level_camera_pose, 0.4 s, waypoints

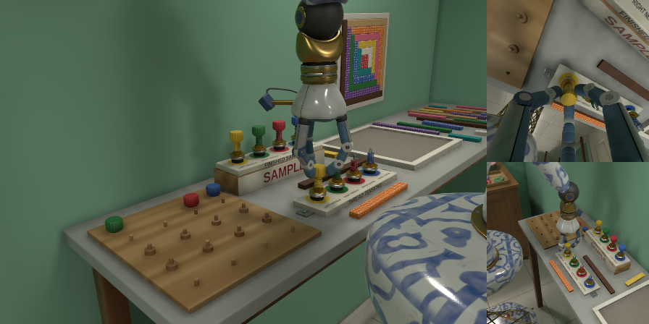R 122 240 676, 1 100 0, 73 -1 68, 25, tips 0 -20 147, 19 9 148, -16 12 147. Base. Camera 314, -1 32 95, 100 4 0
R531560419501600500573499568025t500500500i500500500m500500500 B500500500

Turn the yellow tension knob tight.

R531560419500600499573501568036t500493499i504503499m494502500 B501501500
